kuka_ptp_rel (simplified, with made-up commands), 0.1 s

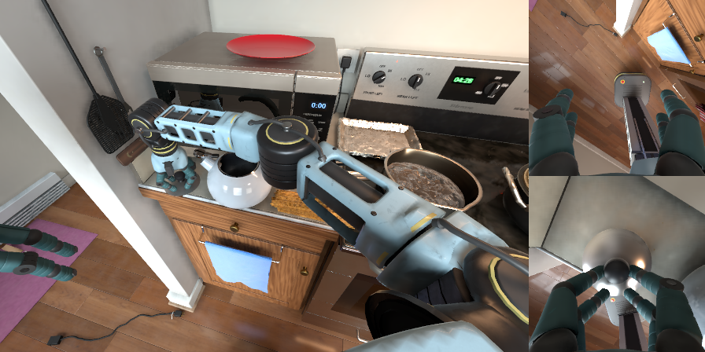R joints 91 1 -96 40 -91 81 -37, 630 -47 27, 13 -3 -99, -23 -97 0, 25, tips 18 -20 131, 19 21 131, -19 18 131, -19 -18 131. L joints 120 57 -93 121 -64 101 -24, 367 191 198, 0 0 -100, 0 -100 0, 112, tips 19 66 131, 19 -66 131, -19 -66 131, -19 66 131. Torso joints 695. Camera 126 -39 479, 62 -36 -70, -50 -87 0

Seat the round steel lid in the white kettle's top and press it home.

R: PTP_REL {A1 0.27, A2 -0.28, A3 0.13, A4 -0.41, A5 0.11, A6 0.31, A7 -0.17}
R: GRIP(6.4)
R: SET_thumb({thumb_x 0.0, thumb_y 1.3, thumb_z -0.1})
R: SET_ring({ring_x 0.0, ring_y 1.0, ring_z -0.5})
